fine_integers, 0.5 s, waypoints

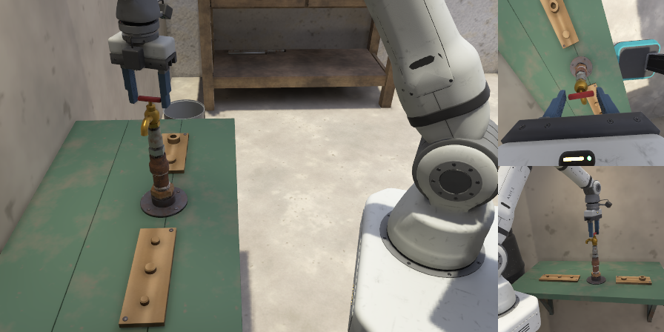R 607 -97 265, 0 0 -100, -100 -1 0, 58. Base. Camera 211 578 647, 22 -78 -58, -96 -28 1
60741,-9673,26465,-22265,22143,-57,5823,0,0,0

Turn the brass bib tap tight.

60724,-9721,26525,-23348,21004,-59,3523,5,5,5
